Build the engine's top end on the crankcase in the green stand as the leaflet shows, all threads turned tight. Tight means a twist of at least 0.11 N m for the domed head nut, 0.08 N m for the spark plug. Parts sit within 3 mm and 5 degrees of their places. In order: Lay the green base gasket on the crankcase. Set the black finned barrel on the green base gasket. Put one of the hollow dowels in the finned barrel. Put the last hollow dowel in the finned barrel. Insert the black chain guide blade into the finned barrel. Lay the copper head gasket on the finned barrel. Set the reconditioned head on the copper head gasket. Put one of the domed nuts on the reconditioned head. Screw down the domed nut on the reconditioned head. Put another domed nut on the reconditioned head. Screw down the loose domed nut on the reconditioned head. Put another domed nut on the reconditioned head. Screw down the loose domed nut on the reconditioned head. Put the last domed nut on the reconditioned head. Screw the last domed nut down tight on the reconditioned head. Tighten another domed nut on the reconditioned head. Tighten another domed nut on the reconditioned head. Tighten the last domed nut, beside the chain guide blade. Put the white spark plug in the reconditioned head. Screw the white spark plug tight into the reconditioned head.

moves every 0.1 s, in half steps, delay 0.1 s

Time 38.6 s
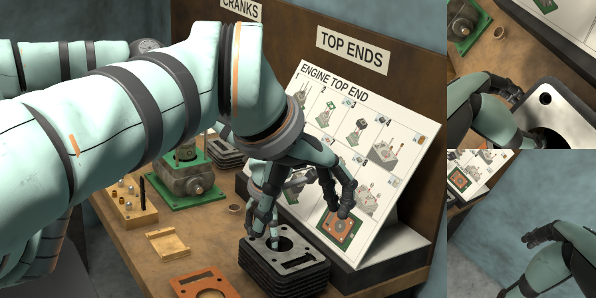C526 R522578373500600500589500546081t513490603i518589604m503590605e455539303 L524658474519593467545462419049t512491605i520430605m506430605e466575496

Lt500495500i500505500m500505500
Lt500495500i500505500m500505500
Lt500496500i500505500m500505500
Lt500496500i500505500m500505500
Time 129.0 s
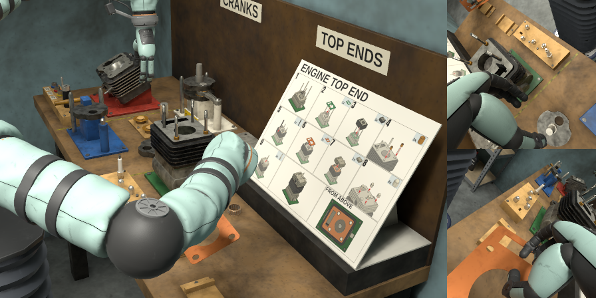C526 R491644472500600499454501589011t514522592i515554592m505537553e479592385 L450610589478590538461456581048t513491605i520430605m505430605e380555593

R487436558
R488436556
R488436556
R488436556
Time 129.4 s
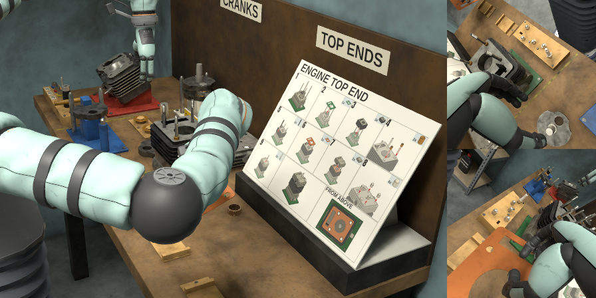C526 R489630485500600499454501589011t514522592i515554592m505537553e484588396 L450610590478590539461456581048t513491605i520430605m505430605e380555593

R490436557
R487438558
R487446562
R487454570
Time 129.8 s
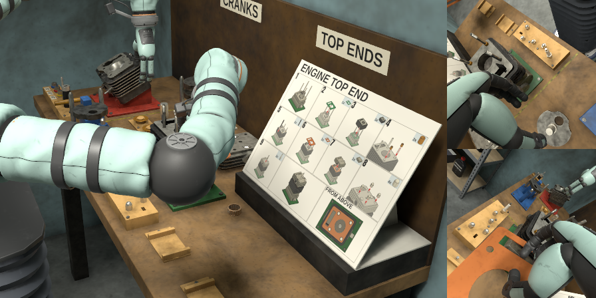C526 R486617499500600499454500589011t514522592i515554592m505537553e488581408 L450610590478590539461456581048t513491605i520430605m505430605e380555593

R485472576
R483490579
R485498580
R485498580
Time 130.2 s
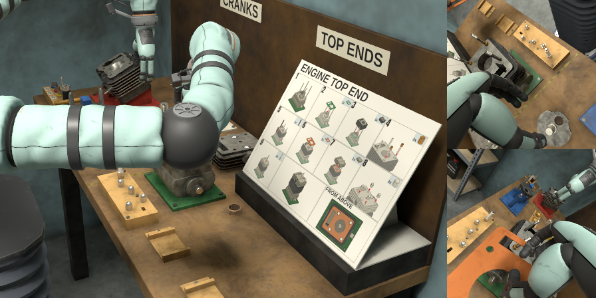C526 R483611516499600499454500589011t514522592i515554592m505537553e488578425 L450610590478590538461456581048t513491605i520430605m505430605e380555593

R484498582
R485498580
R485498580
R485498580
